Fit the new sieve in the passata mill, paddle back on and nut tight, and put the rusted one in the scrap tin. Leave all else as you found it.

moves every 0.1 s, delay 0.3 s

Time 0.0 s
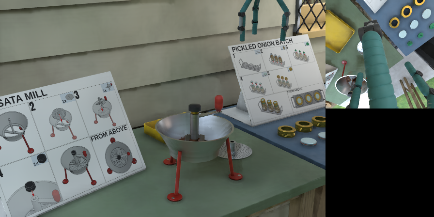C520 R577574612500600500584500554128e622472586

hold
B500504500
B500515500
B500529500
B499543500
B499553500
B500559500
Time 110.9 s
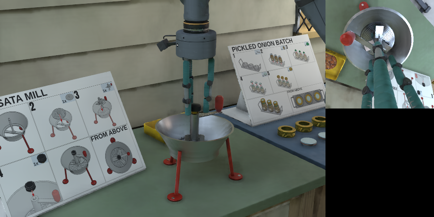C520 R523604537500600501556500417043e579517527

R500500500499441501500
R500500500500441501500e501499503
R500500500500440500500
R500500499500440500500
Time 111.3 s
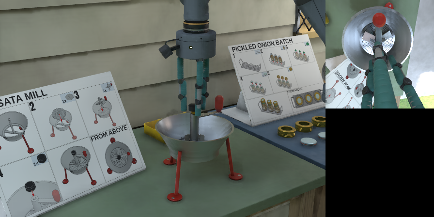C520 R523604537500600500600500492043e580517531

R500500501500441500500
R500500501500441500500
R500500500500440500500
R500500499499441500500
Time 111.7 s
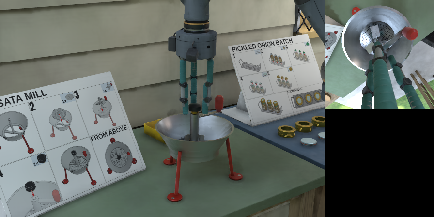C520 R523604537500600501577500564043e580516532

R500500500499441500500
R500500501500440500500
R500500500500440500500
R500500500500441500500
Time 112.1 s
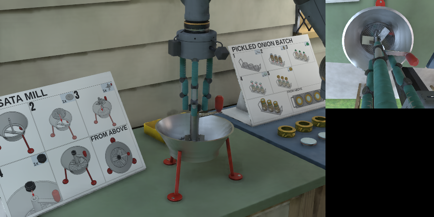C520 R523604537500600500500500600043e580517535

R500500500500441500500
R500500500500445500481
R500500500500466500500
hold
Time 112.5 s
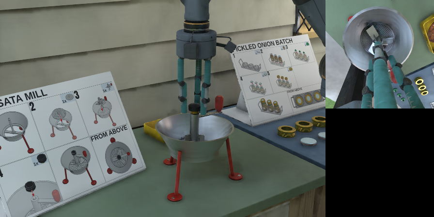C520 R523604537500600500422500562043e580517537

hold
hold
hold
hold
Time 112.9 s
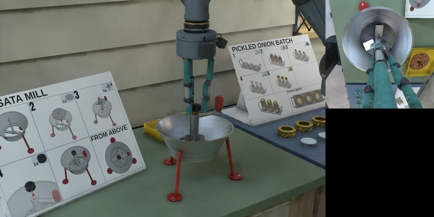C520 R523604537500600500401500515033e581518538

R500500500500522500500
R500500500500544500500
R500500500500552500500
R500500500500552500500
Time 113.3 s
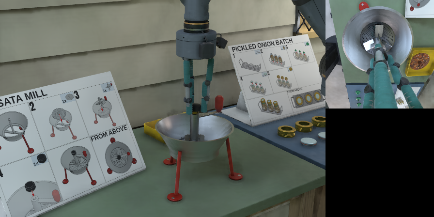C520 R523604537500600500402500519032e580518538

R500500500500553500500
R500500500500554500500
R500500500500553500500e498498492
R500500500500553500500
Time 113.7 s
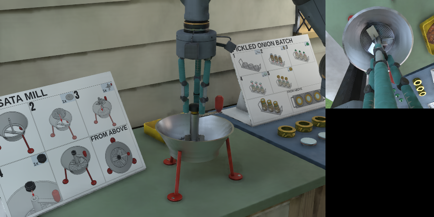C520 R523604537500600500434500575032e580517537

R500500500500552500500
R500500500500553500500
R500500500500553500500
R500500500500552500500
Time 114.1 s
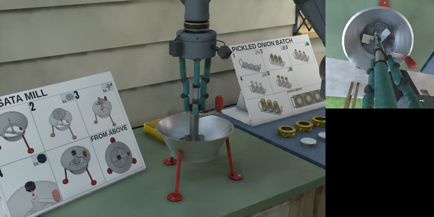C520 R523604537500600500517500599032e580516534

R500500500500553500500
R500500500499553500500
R500500500500553500500
R500500500500553500500
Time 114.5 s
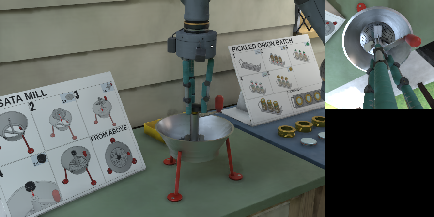C520 R523604537500600500576500565032e580516532

R500500500500553500500
R500500500500551500500
R500500500500540500500
R500500500500526500500
